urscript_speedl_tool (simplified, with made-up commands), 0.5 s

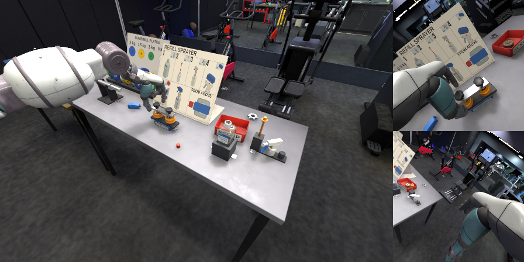R 529 97 121, -1 100 0, 27 0 96, 119, tips 21 -14 152, 30 130 154, 6 130 155. L -178 410 640, 1 100 2, -62 2 -78, 39, tips 22 -18 154, 22 -100 155, 9 -54 91. Base. Head 15 42. Camera 1368, 0 67 74, 100 0 0

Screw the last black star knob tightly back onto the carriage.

right: speedl(in_tool([0.000, 0.000, 0.000, 0.00, 0.00, 0.00]), a=5)
right: rq_move(0)
right: set_thumb([0.000, 0.000, 0.000])
right: set_index([0.000, 0.000, 0.000])
right: set_middle([0.000, 0.000, 0.000])
left: speedl(in_tool([0.001, -0.001, -0.023, -0.01, 0.01, 0.04]), a=5)
left: rq_move(156)
left: set_thumb([0.000, 0.000, 0.000])
left: set_index([0.000, 0.002, 0.000])
left: set_middle([0.000, -0.001, 0.002])
set_base([0.000, 0.000, 0.000])
set_head([0.00, 0.00])
